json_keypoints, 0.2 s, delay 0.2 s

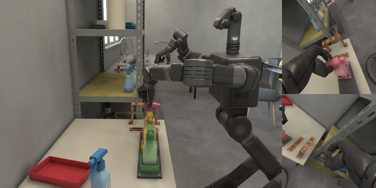R 342 -257 340, 0 0 -100, 100 0 0, 27, tips 15 26 125, 24 68 125, 7 68 125, -10 40 66, -22 39 59. L 427 52 195, -5 -8 -100, -29 95 -6, 18, tips 14 -29 124, 26 -61 125, 6 -63 125, -10 -43 56, -22 -42 51. Base. Camera 442 1217 564, 2 -96 -26, -100 -3 0
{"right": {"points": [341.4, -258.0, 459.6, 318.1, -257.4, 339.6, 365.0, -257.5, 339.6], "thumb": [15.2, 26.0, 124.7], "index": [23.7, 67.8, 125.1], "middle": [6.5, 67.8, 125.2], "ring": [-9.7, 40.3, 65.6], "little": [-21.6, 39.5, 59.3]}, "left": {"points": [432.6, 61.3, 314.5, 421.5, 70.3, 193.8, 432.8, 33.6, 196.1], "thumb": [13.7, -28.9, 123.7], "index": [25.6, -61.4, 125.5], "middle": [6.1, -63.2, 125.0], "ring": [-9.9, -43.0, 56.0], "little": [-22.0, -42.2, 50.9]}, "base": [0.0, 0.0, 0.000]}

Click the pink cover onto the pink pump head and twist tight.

{"right": {"points": [341.9, -257.2, 459.7, 318.4, -256.8, 339.7, 365.5, -257.0, 339.8], "thumb": [15.2, 26.4, 124.6], "index": [23.4, 67.9, 125.9], "middle": [6.4, 68.3, 125.1], "little": [-21.4, 39.4, 59.0]}, "left": {"points": [436.5, 55.8, 312.3, 430.6, 62.7, 192.0, 420.8, 41.5, 193.6], "thumb": [19.3, -67.9, 105.0], "index": [20.9, -41.3, 117.5], "middle": [4.7, -44.2, 116.0], "ring": [-10.0, -43.3, 56.0], "little": [-21.6, -42.2, 50.8]}, "base": [0.1, 0.1, 0.000]}
